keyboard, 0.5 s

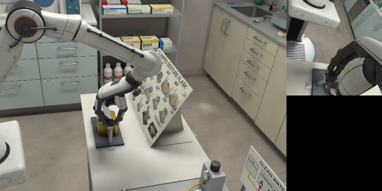R -89 696 941, 0 100 1, -98 0 22, 25, tips 20 44 176, 34 90 178, 9 91 178, -15 61 79, -31 60 72. Base. Camera 824, 3 52 85, 100 -6 0

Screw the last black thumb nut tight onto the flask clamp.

> a1 f1 w3 q38 z6 thumb 0 -2 0 index 0 3 0 middle 0 3 -1 ring 1 -1 1 little -1 0 1
